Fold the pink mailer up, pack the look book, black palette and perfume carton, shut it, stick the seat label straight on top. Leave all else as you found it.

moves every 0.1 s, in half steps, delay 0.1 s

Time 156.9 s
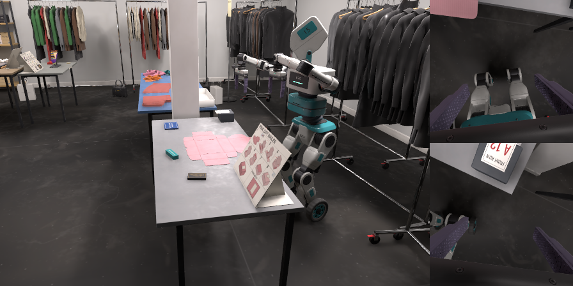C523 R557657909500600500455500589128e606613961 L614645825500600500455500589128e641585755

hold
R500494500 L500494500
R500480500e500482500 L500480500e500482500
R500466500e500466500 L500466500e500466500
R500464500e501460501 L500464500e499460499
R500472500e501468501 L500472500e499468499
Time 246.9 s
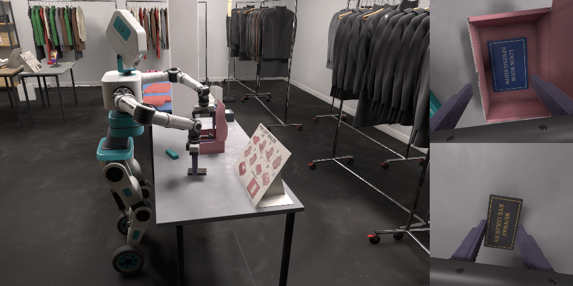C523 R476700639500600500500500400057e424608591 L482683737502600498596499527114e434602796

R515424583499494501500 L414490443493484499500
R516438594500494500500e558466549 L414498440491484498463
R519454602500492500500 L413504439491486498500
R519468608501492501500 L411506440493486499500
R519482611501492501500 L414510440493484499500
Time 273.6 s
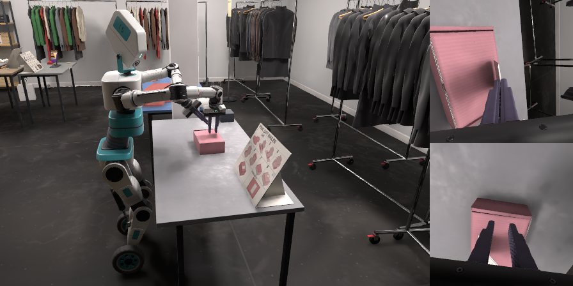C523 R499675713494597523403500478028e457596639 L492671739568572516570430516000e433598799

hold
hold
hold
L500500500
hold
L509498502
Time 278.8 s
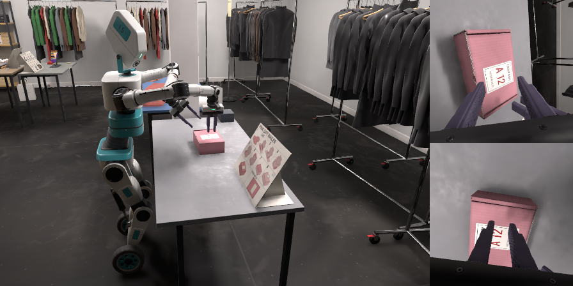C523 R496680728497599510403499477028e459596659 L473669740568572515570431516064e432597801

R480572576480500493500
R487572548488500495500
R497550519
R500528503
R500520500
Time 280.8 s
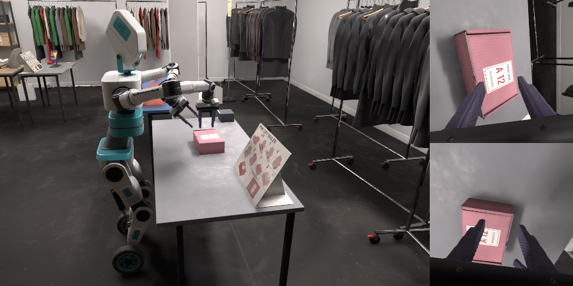C523 R490663704495597524403500478064e451589627 L473669740568572515570431516064e432597801

R500500500
hold
hold
hold
hold
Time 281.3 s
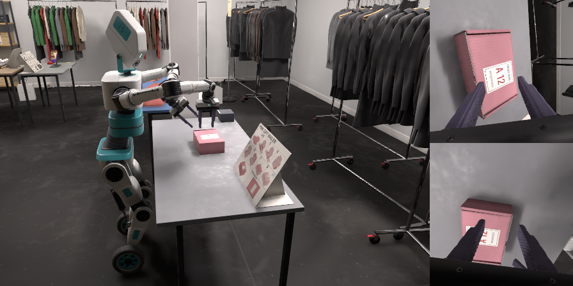C523 R490663704494597523403500478064e451589627 L473669740568572515570431516064e432597801

hold
hold
hold
hold
hold
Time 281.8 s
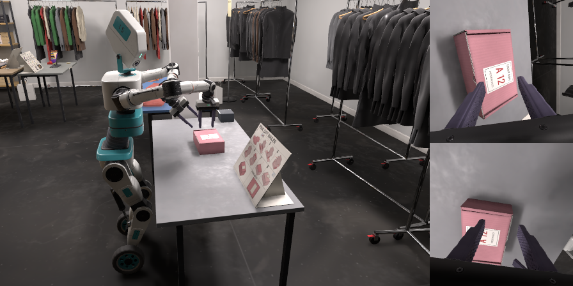C523 R490663704494597523403500478064e451589627 L473669740568572515570431516064e432597801

done
